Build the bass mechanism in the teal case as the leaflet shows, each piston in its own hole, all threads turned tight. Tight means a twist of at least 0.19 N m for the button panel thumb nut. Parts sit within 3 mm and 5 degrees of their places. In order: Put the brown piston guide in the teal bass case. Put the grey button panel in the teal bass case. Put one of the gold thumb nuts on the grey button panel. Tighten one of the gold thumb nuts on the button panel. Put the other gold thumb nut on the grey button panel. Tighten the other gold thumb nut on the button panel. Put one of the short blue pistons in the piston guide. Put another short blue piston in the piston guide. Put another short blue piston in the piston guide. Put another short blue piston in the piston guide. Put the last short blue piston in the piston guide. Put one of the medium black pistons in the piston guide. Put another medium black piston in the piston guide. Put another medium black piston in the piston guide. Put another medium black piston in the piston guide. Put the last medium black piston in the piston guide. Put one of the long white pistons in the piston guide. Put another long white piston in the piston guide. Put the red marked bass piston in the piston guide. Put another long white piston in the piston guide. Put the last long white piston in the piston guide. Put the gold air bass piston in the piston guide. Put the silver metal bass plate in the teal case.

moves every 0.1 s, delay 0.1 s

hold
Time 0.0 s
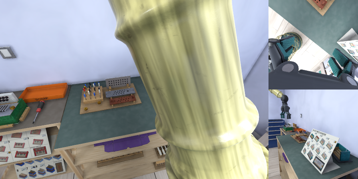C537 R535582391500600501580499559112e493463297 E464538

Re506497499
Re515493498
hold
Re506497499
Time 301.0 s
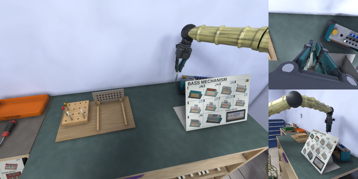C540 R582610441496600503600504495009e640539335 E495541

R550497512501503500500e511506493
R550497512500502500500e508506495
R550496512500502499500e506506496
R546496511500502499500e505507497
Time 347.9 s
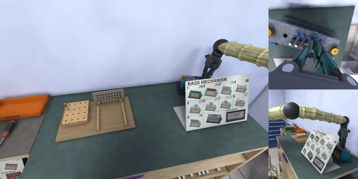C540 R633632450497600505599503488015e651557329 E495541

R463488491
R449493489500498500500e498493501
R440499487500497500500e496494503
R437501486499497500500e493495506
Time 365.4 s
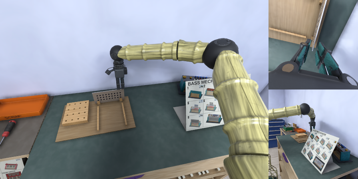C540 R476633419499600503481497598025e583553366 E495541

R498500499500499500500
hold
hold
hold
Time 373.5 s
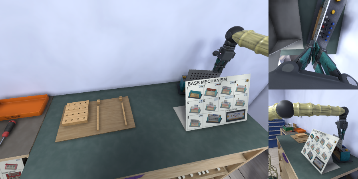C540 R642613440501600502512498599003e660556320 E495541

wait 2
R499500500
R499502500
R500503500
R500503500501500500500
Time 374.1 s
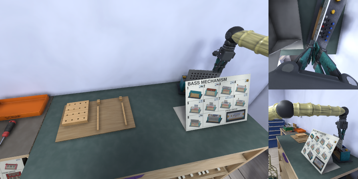C540 R643614440501600502512498599003e660556320 E495541

R499503500
R499504500
R499504500
R499504500
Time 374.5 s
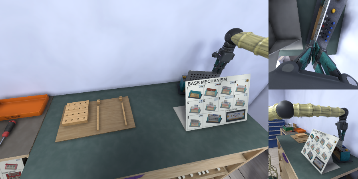C540 R643616440501600503512497599003e660557320 E495541

R500503499
R500503499500500501500
R499504499
R499505500
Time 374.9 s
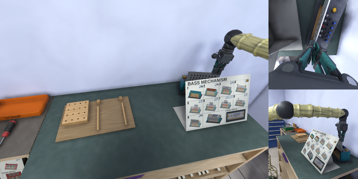C540 R643618440500600503512497599003e660557320 E495541

R499503500
R499500499500500501500
R499499499
hold
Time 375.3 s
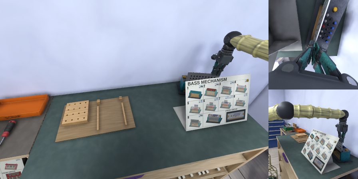C540 R643620440500600503512497599003e660558320 E495541

hold
R499502499
R499506499
R499510499
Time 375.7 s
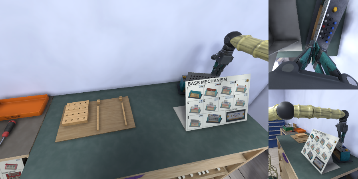C540 R643621440500600503512497599003e660558320 E495541

R499512500e501508500
R499514500
R499515499
R499514499501500500500
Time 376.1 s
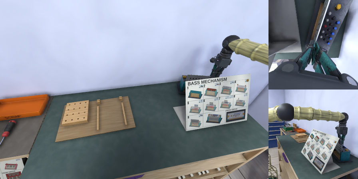C540 R643626440500600503512497599003e660560320 E495541

R499513499
R499513500
R499513500
R499511500
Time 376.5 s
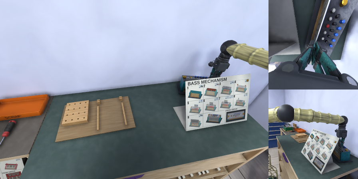C540 R643634441500600503512497599003e660563321 E495541

R499508499
R499504499
R499501499
hold
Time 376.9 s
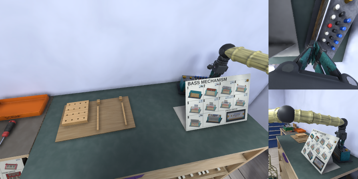C540 R643638440500600503512497599003e660563321 E495541

hold
R499499500500500499510
R499499500500500499507
hold
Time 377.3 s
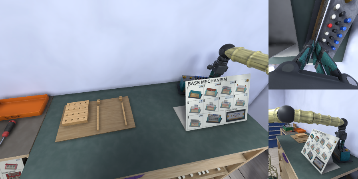C540 R643638441500600504512496599015e660563321 E495541

hold
hold
hold
hold
R499495499
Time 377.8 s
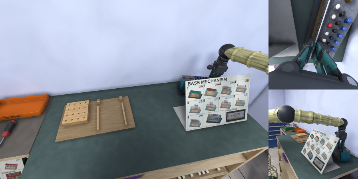C540 R643638440500600503512497599013e660563321 E495541

R499489500500500500520
R499479500e501497498
R499471500500500500540
R499465499500500500540
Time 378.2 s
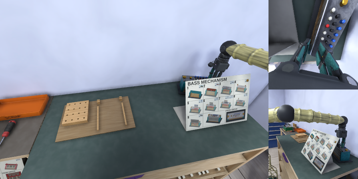C540 R643631440500600504512496599037e660563320 E495541

R499460500500500500540
R499462500500500500534
R499468500500500500529e499492499
R499477500
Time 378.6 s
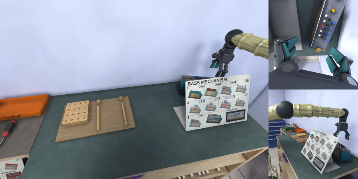C540 R643614440500600504512496599110e660556319 E495541

R499486500
R499494500
R499498500
hold
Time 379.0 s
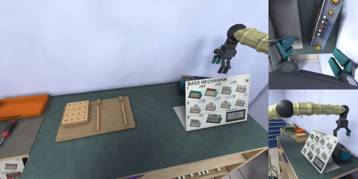C540 R643610441500600504512496599112e660555319 E495541

hold
hold
hold
hold
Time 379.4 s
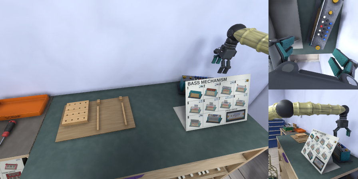C540 R643610441500600504512496599112e660555319 E495541

hold
hold
hold
hold
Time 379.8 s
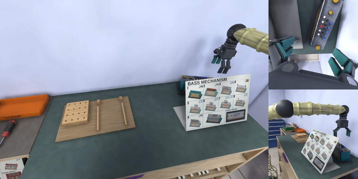C540 R643610441500600504512496599112e660555319 E495541

done
